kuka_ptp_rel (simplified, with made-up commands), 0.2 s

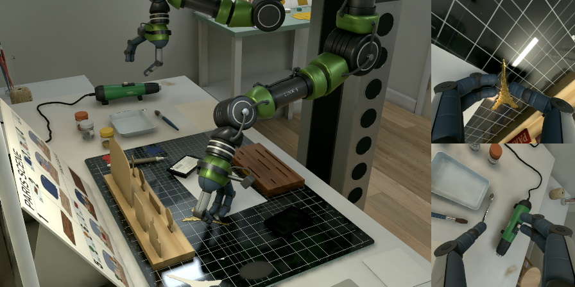R joints 26 -12 120 22 -110 33, 423 -344 157, 48 -22 -85, 42 -79 44, 57, tips 0 -38 145, 12 36 146, -12 36 146. L joints 5 -6 88 -29 -43 -139, 491 301 9, 9 6 -99, 84 53 10, 16, tips 0 17 130, 12 -16 131, -12 -16 131. Torso joints 702. Base. Camera 861 1024 634, -41 -78 -47, -89 46 0

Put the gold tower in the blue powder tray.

R: GRIP(57.3)
L: PTP_REL {A1 -0.14, A2 0.07, A3 -0.24, A4 -0.19, A5 0.08, A6 0.29}
L: GRIP(15.9)
